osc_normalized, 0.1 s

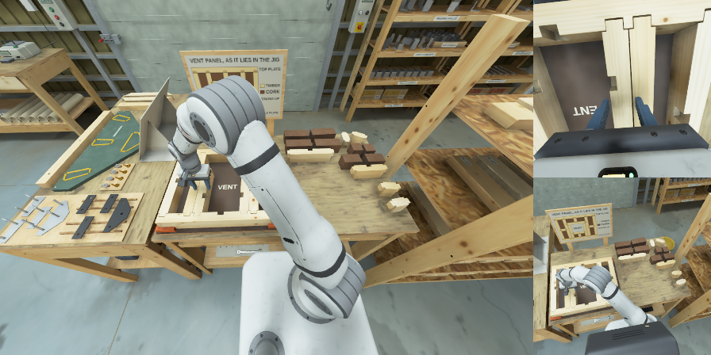R 446 409 93, 0 1 -100, 0 100 1, 47. Base. Head -2 52. Camera -1 147 718, 62 -2 -79, -4 -100 0

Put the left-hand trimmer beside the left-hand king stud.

[0.000, 0.000, 0.000, 0.000, 0.000, 0.000, 0.13, 0.000, 0.000, 0.000, 0.000, 0.000]
